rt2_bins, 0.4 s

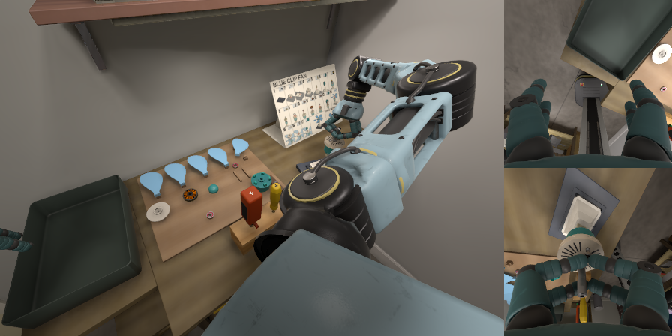R 88 -701 985, 0 29 -96, -96 26 8, 0, tips 19 -8 109, 19 8 109, -19 7 108, -19 -6 108. L 510 47 1079, 0 0 -100, 0 -100 0, 112, tips 19 66 131, 19 -66 131, -19 -66 131, -19 66 131. Base. Head -62 45. Camera 91 -74 1401, 33 -62 -71, -88 -47 0

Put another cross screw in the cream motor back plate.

0 128 128 124 128 128 128 255 128 128 128 128 128 128 128 128 128 128 128 128 128 128 128 128 128 128 0 128 128 128 128 128 128 128 128 128 128 128 128 128 128 128 128 128
